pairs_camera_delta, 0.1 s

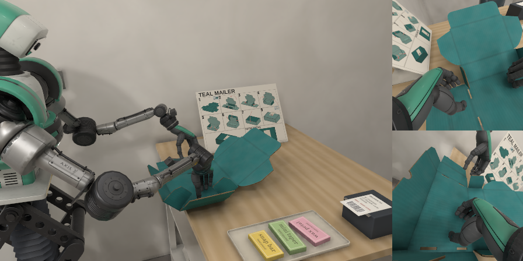R 10 223 1150, 6 94 35, 0 -35 94, 44, tips 15 17 124, 21 76 125, 4 76 125, -13 77 122, -28 78 109. L -32 106 1330, 6 99 -10, -92 2 -39, 44, tips 15 -18 124, 21 -77 126, 4 -77 125, -13 -77 122, -27 -79 109. Base. Camera 624, -5 -94 -35

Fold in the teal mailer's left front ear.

R: position x=+0 y=+11 z=+2 rotation rx=+0.0 ry=-0.2 rz=+0.2 grip=-3 thumb thumb_x=+0 thumb_y=+4 thumb_z=+0 index index_x=+0 index_y=-1 index_z=+0 middle middle_x=+0 middle_y=+0 middle_z=+0 ring ring_x=+0 ring_y=+0 ring_z=+0 | L: position x=+2 y=-3 z=+4 rotation rx=-1.0 ry=+0.9 rz=+0.6 grip=+1 thumb thumb_x=+0 thumb_y=+0 thumb_z=+0 index index_x=+0 index_y=+0 index_z=+0 middle middle_x=+0 middle_y=+1 middle_z=+0 ring ring_x=+0 ring_y=+0 ring_z=+0 little little_x=+0 little_y=+0 little_z=+0 | base forward=+0 left=+0 turn_left=+0.0
